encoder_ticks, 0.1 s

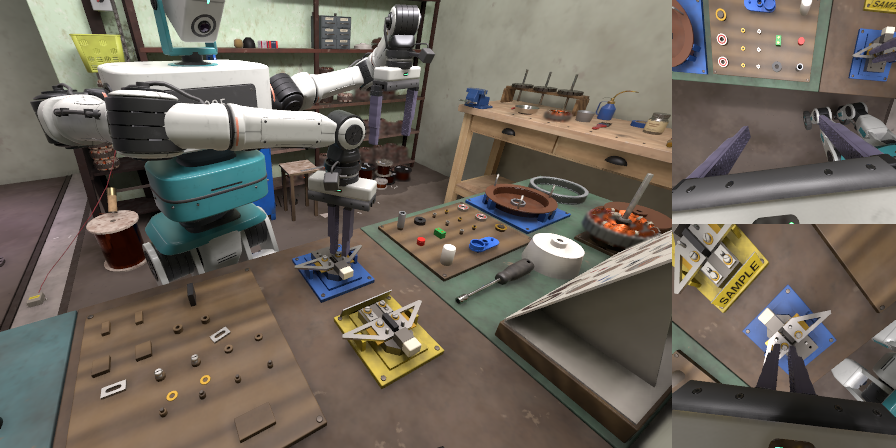R joints 98 -8 -100 72 -79 82 -37, 434 108 43, 0 0 -100, -91 -42 0, 16. L joints 146 83 -113 116 -69 115 -143, 315 401 219, 0 0 -100, 0 -100 0, 128. Torso joints 334. Base. Camera 832 -282 444, -62 59 -52, 68 74 2
3162,1959,915,2863,1146,2987,1630,16,3704,2987,760,3366,1266,3361,418,128,334,0,0,2048

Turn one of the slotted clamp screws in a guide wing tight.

3152,1967,930,2876,1129,2996,1338,16,3704,2987,760,3367,1266,3361,418,128,334,0,0,2048
